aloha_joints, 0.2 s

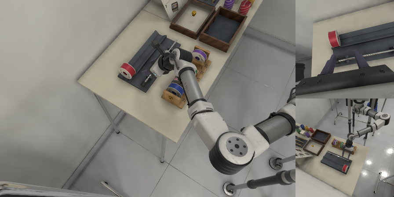R joints -59 101 95 115 117 55 -60, 828 -8 113, 65 -11 -75, -16 -99 1, 55. Torso joints 638. Camera 574 469 894, 22 -38 -90, -91 -42 -5
[-1.038, 1.754, 1.654, 2.016, 2.046, 0.964, -1.042, 0.50, 0.638]

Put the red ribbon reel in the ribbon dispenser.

[-1.004, 1.719, 1.677, 1.871, 2.041, 0.898, -0.940, 0.50, 0.639]
